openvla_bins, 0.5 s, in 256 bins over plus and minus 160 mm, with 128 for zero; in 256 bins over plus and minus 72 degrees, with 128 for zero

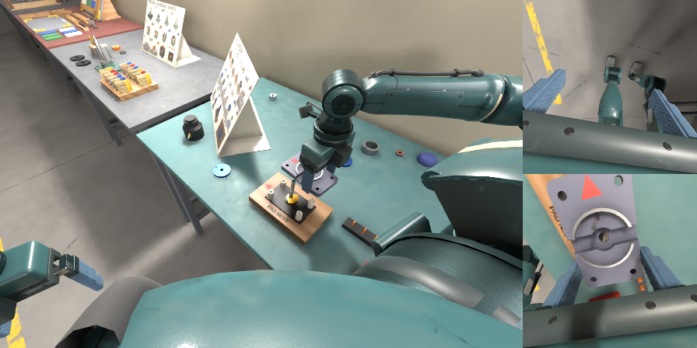R 136 10 504, 2 67 74, 77 -49 41, 75. L -318 196 324, 0 67 74, 87 -37 34, 110. Base. Head -30 48. Camera 525, 0 -67 -74

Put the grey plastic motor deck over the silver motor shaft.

111 134 128 127 121 122 150 128 128 128 128 128 128 255 128 128 128 128 128
